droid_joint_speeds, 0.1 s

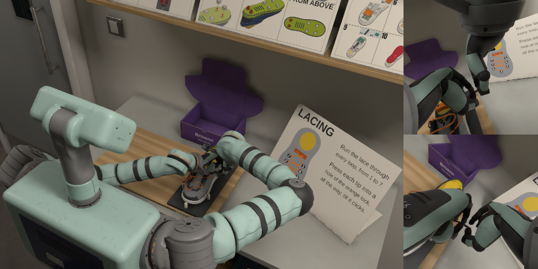R joints 74 45 -77 95 80 -76 98, 518 -91 142, -20 15 -97, 98 -3 -20, 4, tips 14 28 91, 15 51 91, 6 38 57. L joints 40 12 -47 94 20 -70 98, 518 -76 141, 25 -51 -83, -97 -8 -24, 0, tips 14 -32 91, 16 -44 92, 5 -37 53. Torso joints 357. Base. Camera -366 -492 1150, 66 37 -65, 49 -87 0

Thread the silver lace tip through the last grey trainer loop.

[0.00, 0.00, 0.00, 0.00, 0.00, 0.00, 0.00, 0.96, 0.000, 0.000, 0.000, 0.000, 0.000, 0.000, 0.000, 0.000, 0.000, 0.00, 0.00, 0.00, 0.00, 0.00, 0.00, 0.00, 1.00, 0.000, 0.000, 0.000, 0.000, 0.000, 0.000, 0.000, 0.000, 0.000, 0.000, 0.000, 0.000, 0.00]
